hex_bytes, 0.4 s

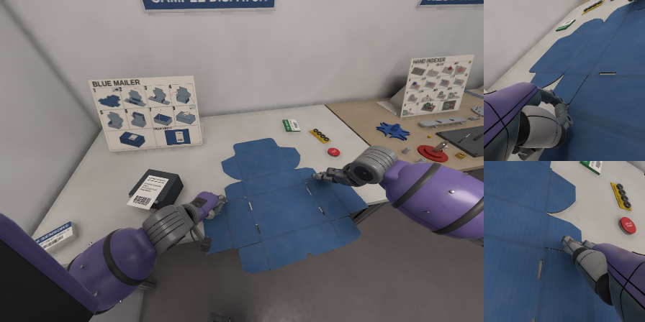R 293 495 289, -5 95 -30, 17 30 94, 29, tips 55 104 74, 27 144 97, 4 152 104, -18 145 97. L -95 515 234, 4 99 9, -34 10 -94, 0, tips 33 -78 94, 29 -109 122, 5 -40 64, -10 -37 58. Base. Head 12 47. Camera 1380, 0 73 68, 100 0 0

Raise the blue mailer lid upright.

8AC73B7A66947F37DCB2E8008008008008008008018207DC80080080075E6E871D84D83188AFFF8008008007FF7E57FE800800800800800800800800800800800
